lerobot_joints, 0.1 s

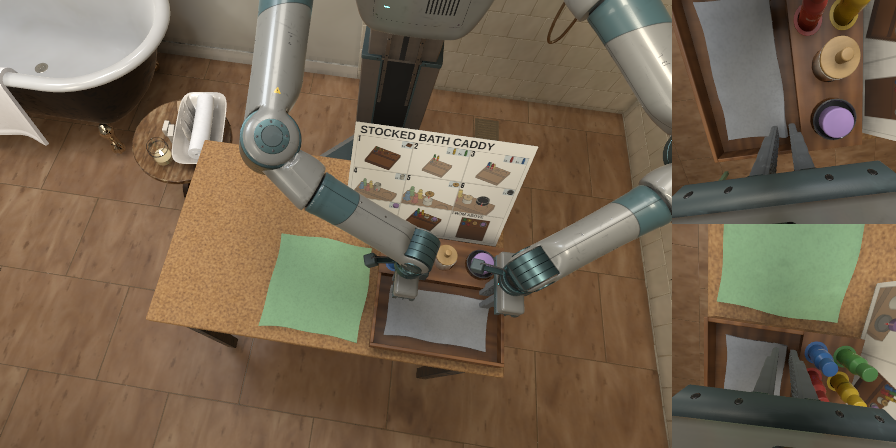R joints 73 3 -106 74 -103 69 -15, 593 62 861, 0 0 -100, -100 0 0, 19. L joints 74 42 -106 92 75 -64 -34, 594 281 861, 0 0 -100, -100 -1 0, 19. Torso joints 869. Base. Camera 868 -64 1858, -38 -4 -92, -15 99 2
{"right_j1.pos": 72.8, "right_j2.pos": 3.4, "right_j3.pos": -106.1, "right_j4.pos": 73.9, "right_j5.pos": -103.0, "right_j6.pos": 69.3, "right_j7.pos": -14.6, "right_grip.pos": 15, "left_j1.pos": 73.5, "left_j2.pos": 42.2, "left_j3.pos": -106.3, "left_j4.pos": 92.1, "left_j5.pos": 74.8, "left_j6.pos": -63.8, "left_j7.pos": -34.3, "left_grip.pos": 15, "t1.pos": 868.9, "forward.pos": 0.0, "left.pos": 0.0, "turn_left.pos": 0.0}

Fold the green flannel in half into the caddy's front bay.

{"right_j1.pos": 75.2, "right_j2.pos": 4.1, "right_j3.pos": -104.5, "right_j4.pos": 73.6, "right_j5.pos": -100.4, "right_j6.pos": 71.3, "right_j7.pos": -16.8, "right_grip.pos": 15, "left_j1.pos": 76.8, "left_j2.pos": 41.4, "left_j3.pos": -106.1, "left_j4.pos": 91.4, "left_j5.pos": 78.2, "left_j6.pos": -65.9, "left_j7.pos": -35.5, "left_grip.pos": 15, "t1.pos": 868.9, "forward.pos": 0.0, "left.pos": 0.1, "turn_left.pos": 0.0}
